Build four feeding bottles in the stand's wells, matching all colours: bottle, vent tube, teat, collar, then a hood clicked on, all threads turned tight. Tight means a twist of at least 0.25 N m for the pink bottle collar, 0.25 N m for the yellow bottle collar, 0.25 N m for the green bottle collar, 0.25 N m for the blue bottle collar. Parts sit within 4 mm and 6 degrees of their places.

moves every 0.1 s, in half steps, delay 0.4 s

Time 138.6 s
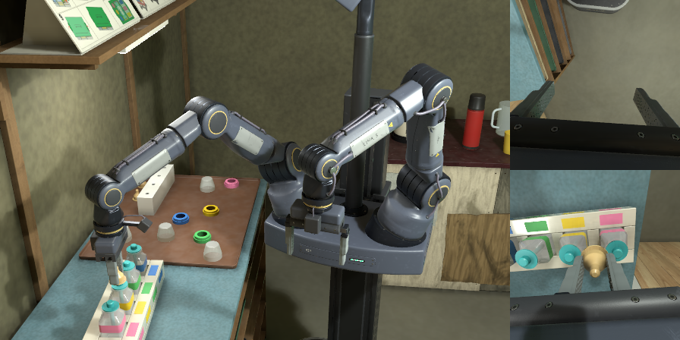C524 R415702538500600501496501400030e468619586 L533680525500600500593500464110e596593563

R500496500
hold
R502498502
hold
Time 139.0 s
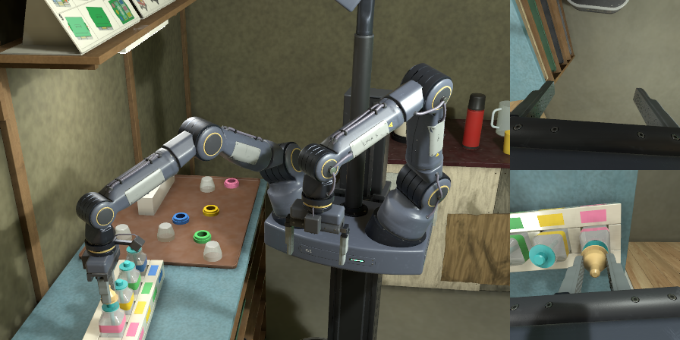C524 R411709528500600500497500400030e466628581 L533680525500600500593500464110e596593563

R502502502
R502508502
R502514502
R502514502
R502514502
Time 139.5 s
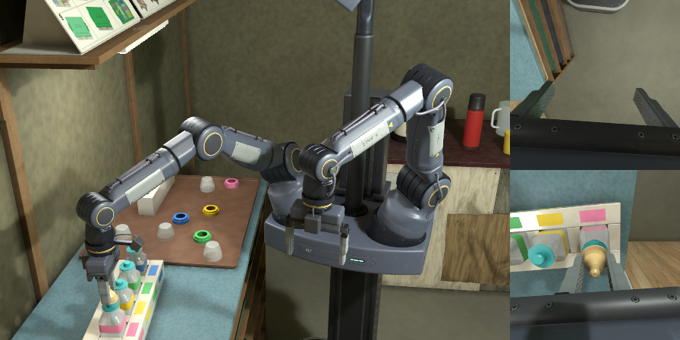C524 R411708528499600500497500400030e466628581 L533680525500600500593500464110e596593563

R502512502
R504506501
hold
hold
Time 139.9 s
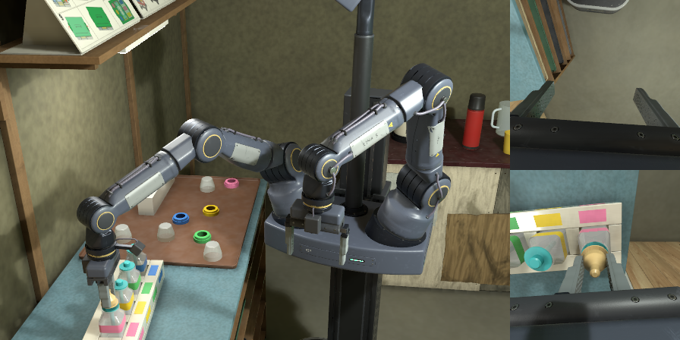C524 R411712528499600500497500400030e465629581 L533680525500600500593500464110e596593563

R502498502
R502498502500500500520
hold
hold
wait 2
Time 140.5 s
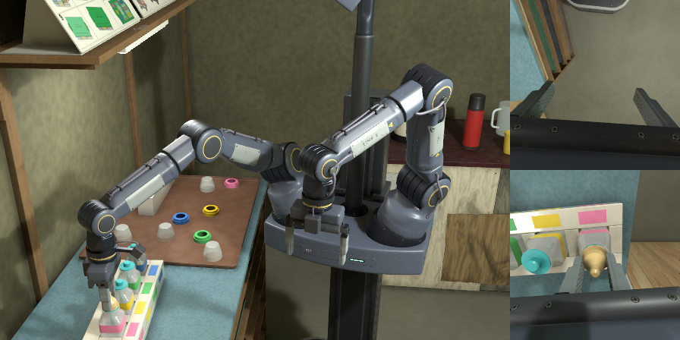C524 R411713528500600500497500400030e465630580 L533680525500600500593500464110e596593563

hold
R502488502
R502466502
R500442512
R497422535
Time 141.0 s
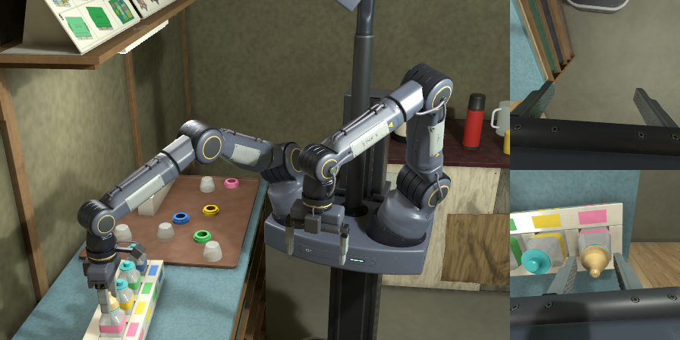C524 R411713528500600500497500400050e465630580 L533680525500600500593500464110e596593563

R495424563
R493448590498502502500
R490472607
R489494613500502502500
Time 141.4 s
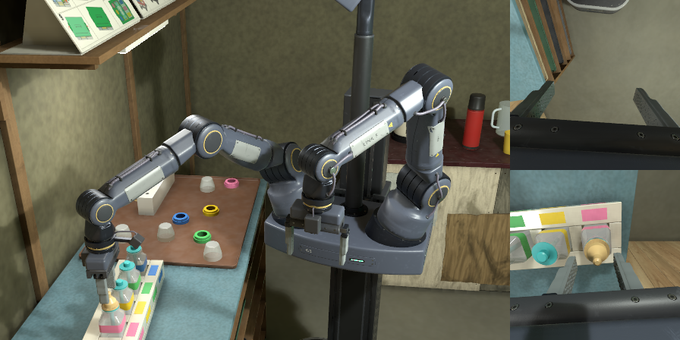C524 R411705530500600500497500400050e466627582 L533680525500600500593500464110e596593563

R487508613502502502500
R488514609503502504500
R488514611501502504500
R491514613
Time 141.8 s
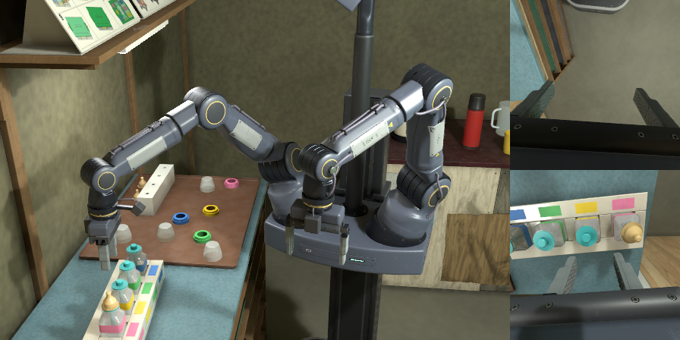C524 R409696546498600499496499400050e468613594 L533680525500600500593500464110e596593563

R489516613500502502500
R488516611501502504500
R488516609
R488516611500502502500
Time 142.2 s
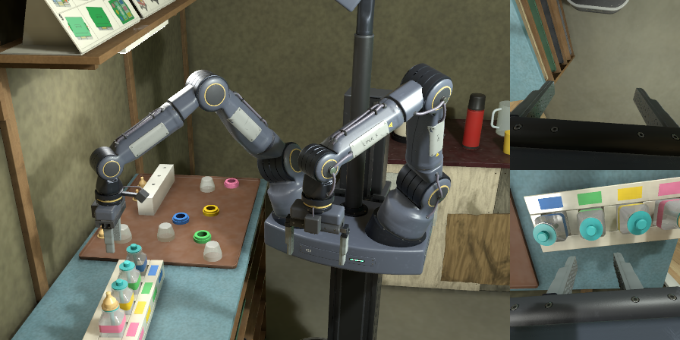C524 R405699573496600500495499400050e469605607 L533680525500600500593500464110e596593563

R488516611500502502500
R488516611501502504500
R489516613
R488516611503502504500
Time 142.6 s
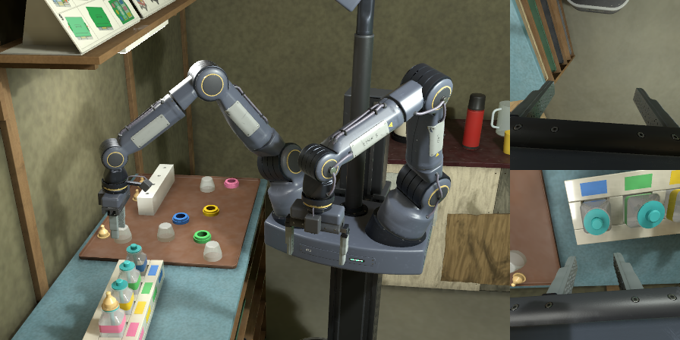C524 R402703597494600500494499400050e468602617 L533680525500600500593500464110e596593563

R488516609
R489516613500502502500
R488516609500502502500
R489516613501502504500
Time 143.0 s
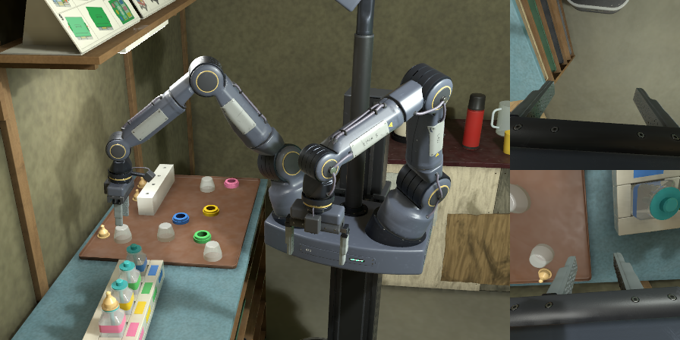C524 R400707621492600500492499400050e467601626 L533680525500600500593500464110e596593563

R488516611501502504500
R489516613501502504500
R489516613501502504500
R488516611
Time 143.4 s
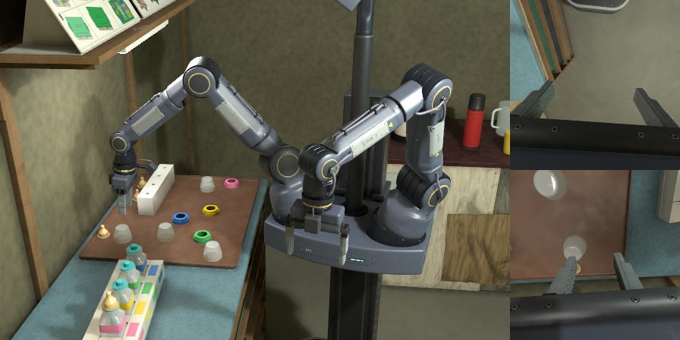C524 R396711645491600501491500400050e463603632 L533680525500600500593500464110e596593563

R489516613500502502500
R488516607501502504500
R488516611501502504500
R488516609501502504500
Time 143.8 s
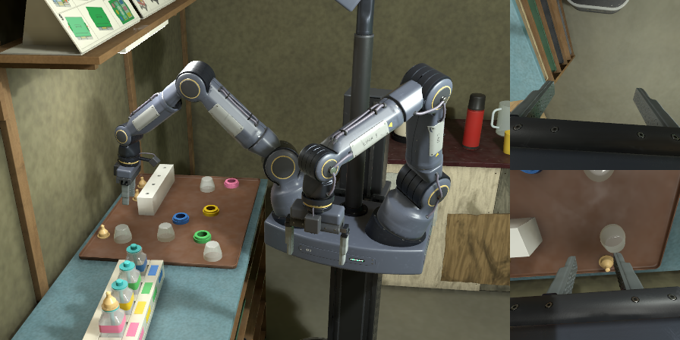C524 R394714665489599501490500401050e458608640 L533680525500600500593500464110e596593563

R490516609501502504500
R490518611
R488520609501502504500
R490526605
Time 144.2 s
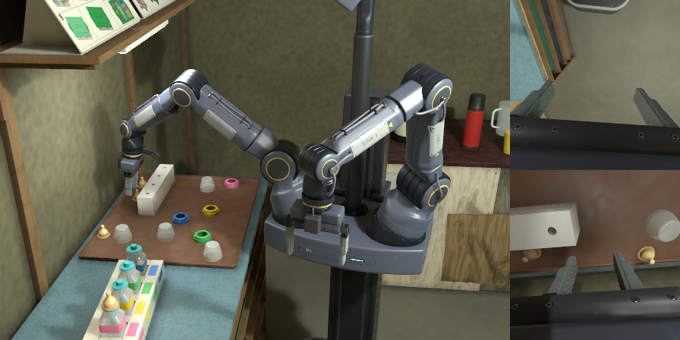C524 R390719692487599501489499401050e452617651 L533680525500600500593500464110e596593563

R492534592
R495540561
R499534533
R500516512
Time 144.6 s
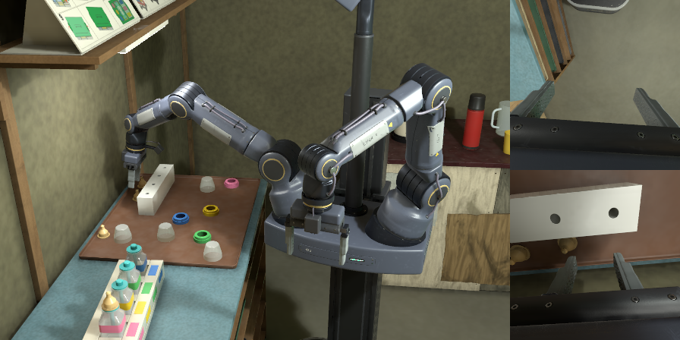C524 R388723713485599501487499401050e448630664 L533680525500600500593500464110e596593563

hold
hold
hold
R502512500
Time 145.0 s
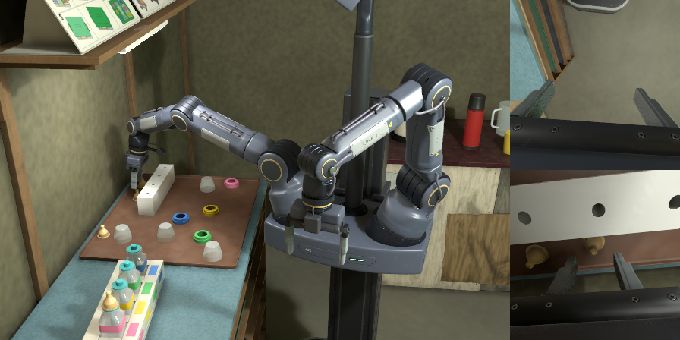C524 R386731728485599501487499401050e447644674 L533680526500600500593500464110e596593563

R500528500
R500544500502502500500
R502550500
R504542499
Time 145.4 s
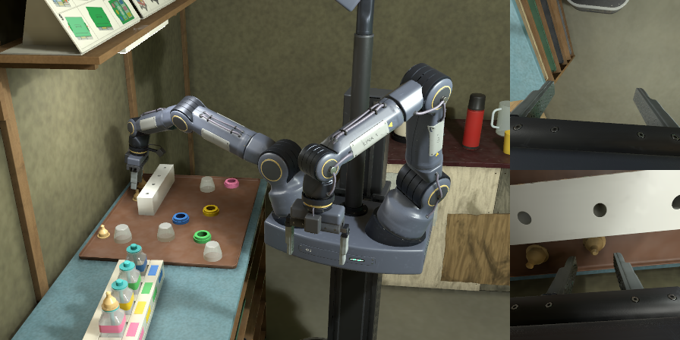C524 R386731728484599502487500401050e447645675 L533680525500600500593500464110e596593563

R502528500
R502512500
R502502500
hold
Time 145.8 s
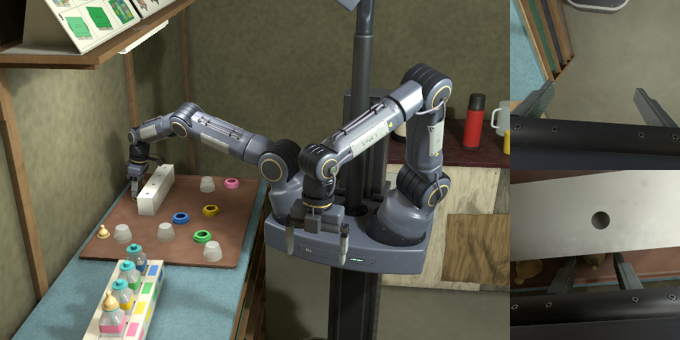C524 R386741727485599503486500401050e446650675 L533680526500600500593500464110e596593563

hold
R502498500500500500478
hold
hold
hold
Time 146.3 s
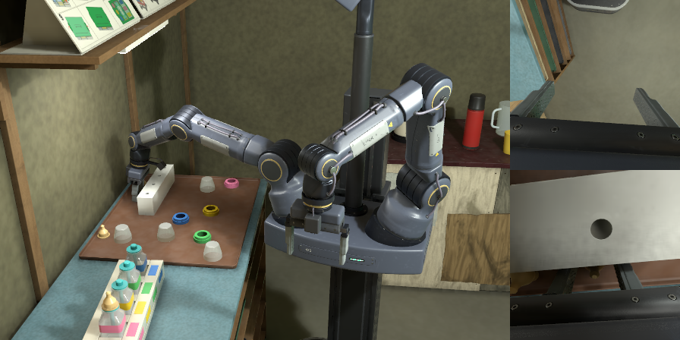C524 R386744727485599503486501401050e445652676 L533680525500600500593500464110e596593563

hold
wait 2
R502496502500500500497
R502488502
R504470499
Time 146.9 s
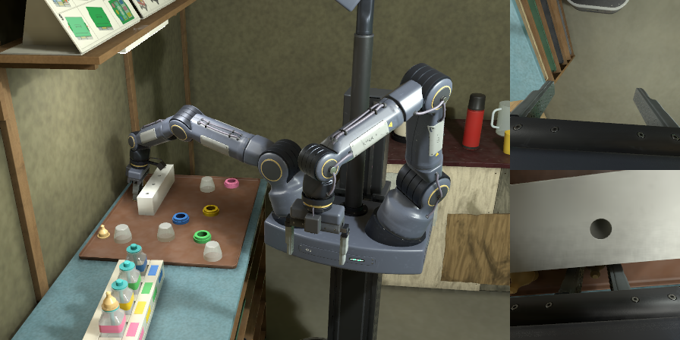C524 R386744727485599503486501401030e445652676 L533680525500600500593500464110e596593563

R503448493
R505424477
R510412456e505420455
R512414433500498500500e509410440
R514426417
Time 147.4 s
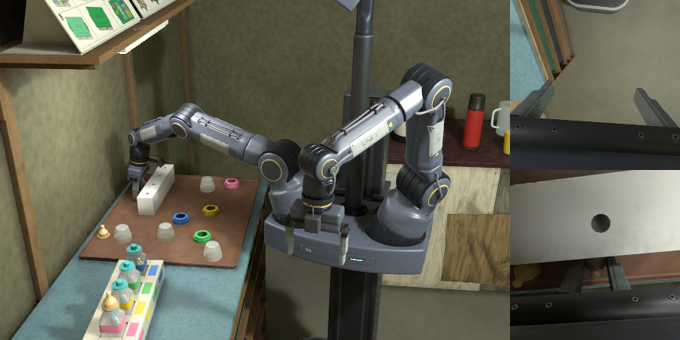C524 R386740727485599503486501401030e446650675 L533680526500600500593500464110e596593563

R517442409498498500500
R517450400498498500500
R517460396500498500500
R517464396
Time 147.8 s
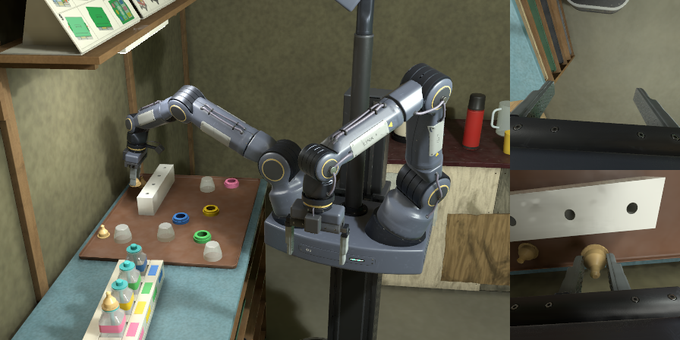C524 R387724718484599503487501401030e447633666 L533680526500600500593500464110e596593563

R516470394500498498500
R516474394
R518478394500498500500
R518480394
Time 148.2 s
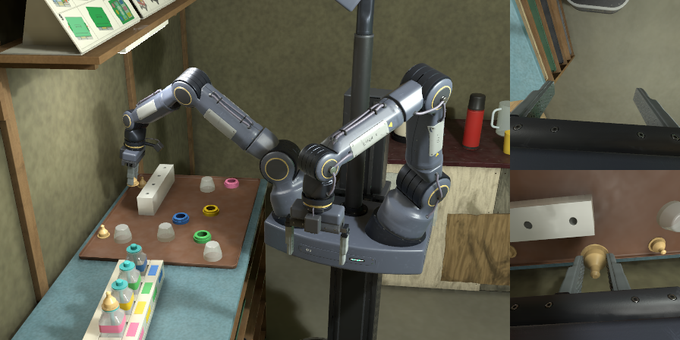C524 R390713697484599502488500401030e453617653 L533680525500600500593500464110e596593563

R518480392498498500500
R518482390498496498500
R518486392
R516486394500498500500
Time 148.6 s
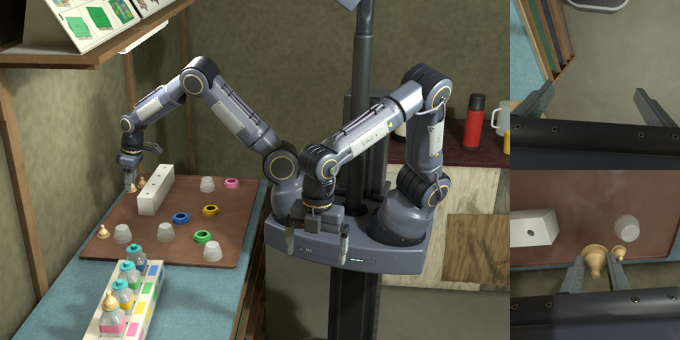C524 R394708671484599503489501401030e461606643 L533680525500600500593500464110e595593563

R516486392
R518486392500498500500
R518486394
R518486390
